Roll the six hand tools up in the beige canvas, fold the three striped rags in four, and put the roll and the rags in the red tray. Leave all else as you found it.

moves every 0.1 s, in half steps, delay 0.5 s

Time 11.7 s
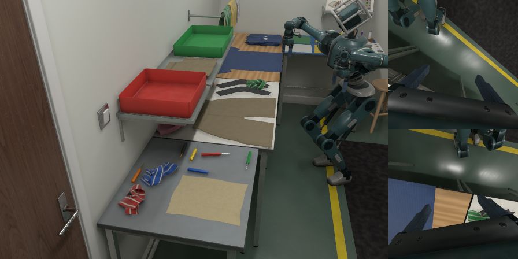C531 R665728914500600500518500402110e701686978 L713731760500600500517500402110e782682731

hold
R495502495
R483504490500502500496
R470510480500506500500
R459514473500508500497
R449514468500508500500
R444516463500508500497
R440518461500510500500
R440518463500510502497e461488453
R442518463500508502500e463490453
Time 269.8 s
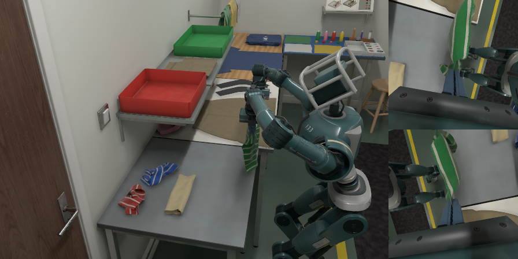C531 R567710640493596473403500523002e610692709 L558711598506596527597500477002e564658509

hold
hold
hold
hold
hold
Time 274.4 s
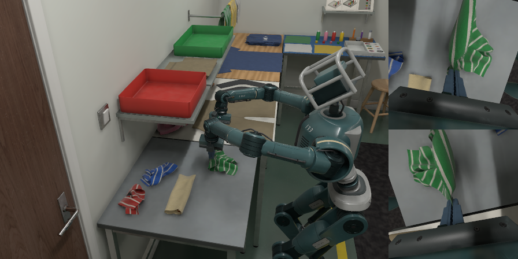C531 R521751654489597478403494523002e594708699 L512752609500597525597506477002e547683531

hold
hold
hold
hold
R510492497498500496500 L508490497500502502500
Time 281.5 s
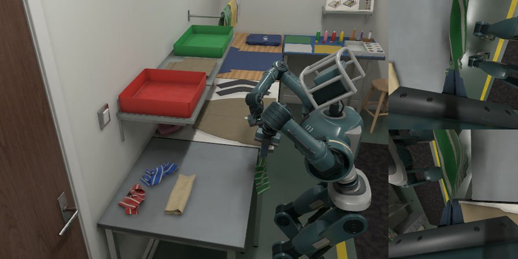C531 R581740640534594500407534513002e604677701 L572741594486599504592514464002e566651528

R501500506 L499498494
R501500506 L499498494
R500500498 L500502500
L502502502
R500500500
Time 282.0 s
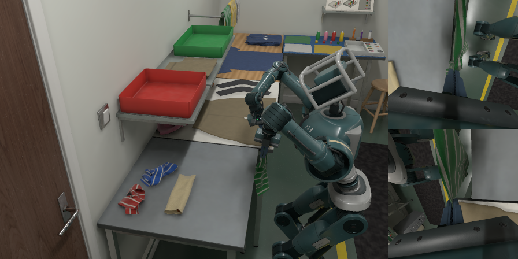C531 R581740641535594500407534513002e605677702 L571741593486599504592514464002e566651526

hold
hold
hold
hold
hold
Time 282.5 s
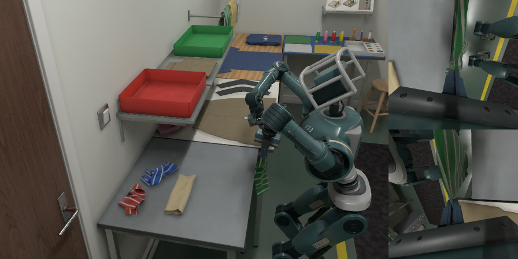C531 R581740642535594500407534513002e605677702 L571741593486599504592514464002e566651526

hold
hold
R500508500 L498508500
R500518502500500502500 L498520500
R498530502 L498530500
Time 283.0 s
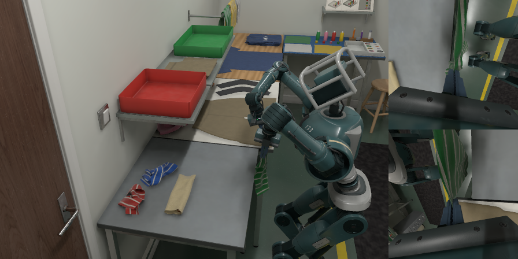C531 R581740642535594500407534513002e605677702 L571741593486599504592514464002e566651526

R498538502502500502500 L498538500
R498546502502500504500 L496544500
R496548500502500504500 L496548500498498502500
R496550502502500504500 L496550500
R496550502502500504500 L494550501500500500500e489514529
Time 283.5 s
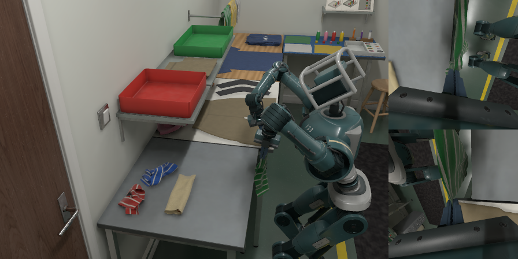C531 R581742642534594500407534513002e605678702 L571743593487599504592514464002e565652527

R490548503502500504500 L488548501
R481544504502500504500e487512494 L481544504
R469534506 L469534506
R461524510 L461524508
R454516511 L455516509
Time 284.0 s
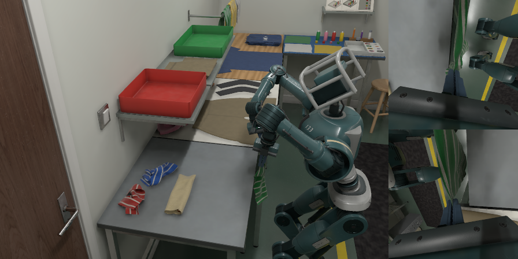C531 R580754642531595502406530513002e602683702 L570755593486599503592514464002e561656534

R452512513 L453510509
R450508512500500502500 L450506510500500502500
R450506510 L448506510500500504500
R450502510502498504500 L448504510
R452500511502498504500 L450502510502500504500
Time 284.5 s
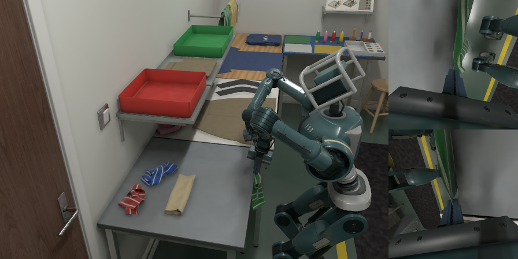C531 R574765643529596503405528514002e598688700 L564766595487599503592514464002e557662538

R450500512502500504500e486498484 L448498510
R450500512502500504500e486498484 L448498510500500504500e498508504
R450500512502500504500e486502484 L450500510500500504500
R450500512502500504500e486502484 L450500510501500506500
R450500512502500504500 L450500510
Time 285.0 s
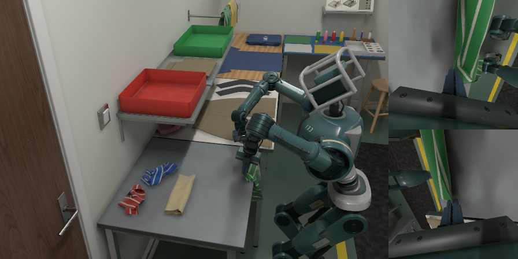C531 R560767647527596503405527513002e594690697 L550768598485599503592515464002e554667537

R450500512502500504500 L450500510502500504500e488526499
R450502512502500504500 L450500510500500504500e485534494
R450502512502500504500 L448500510500500504500e486530498
R450500512502500504500 L450500510501500506500
R450500512502500504500 L450500510
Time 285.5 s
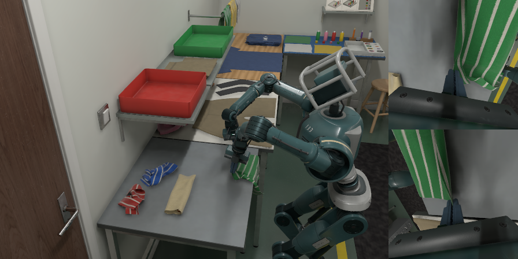C531 R547767650524597503404523514002e589691692 L536768601482598504592519465002e552670538

R450500512502500504500 L450500510500500504500
R450500512502500504500 L450500510502500504500
R450500512502500504500 L450500510502500504500
R450500512502500504500 L450498510499500506500
R454500513502500504500 L454500511
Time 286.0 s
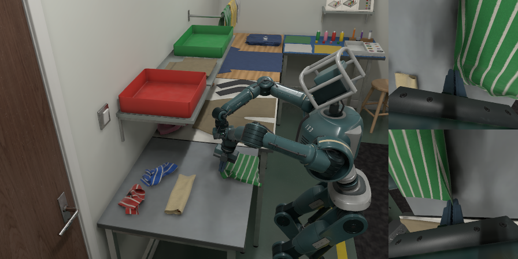C531 R533767653520598504403520514002e584693686 L523768604478598505591522465002e549677538

R458500511502500504500 L459500509502500504500
R469500508502500504500 L469500506
R479500506 L477498503
R489500505 L490498503500500502500
hold
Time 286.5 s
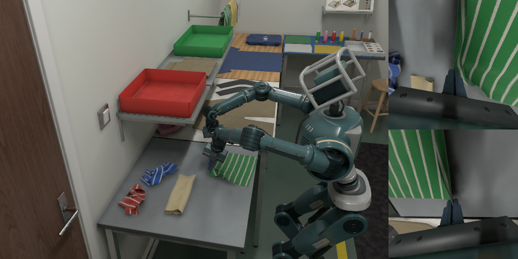C531 R519767656517598505402517514002e579697678 L509768607475597505590525465002e548683541

L500500500
hold
hold
R502494500498500504500 L504494498502502500500
R506488499495502507500 L506488499504502498500
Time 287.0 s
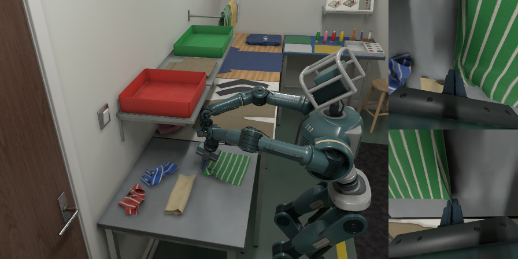C531 R512767658515599505402514514002e576699672 L501768609473596506590527465002e547686543

R510480497491506511500 L508480499508502497500
R515474494488506515500 L510478497510502497500
R519470490484506518500 L515476496513502495500
R523470489484508520500 L521474494513502495500
R529476489488508519500 L523476495510502497500
R532482488492506519500 L525480493508502501500
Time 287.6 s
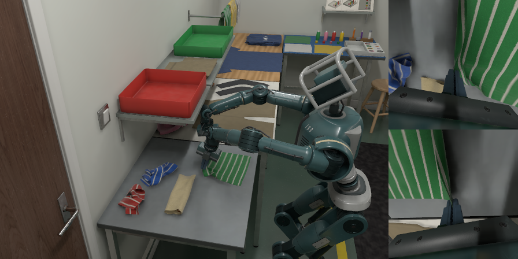C531 R513766657512599503402512514002e577698675 L502766609474596508589527465002e547685542

R534488486494504519500 L525486489508500503500e509476473
R534490486496504518500e542480537 L527490489508500503500
R536492488496504518500 L527492489506500501500
R536492486496504518500 L527492489506498503500
R536496486496504516500 L529496489506498503500
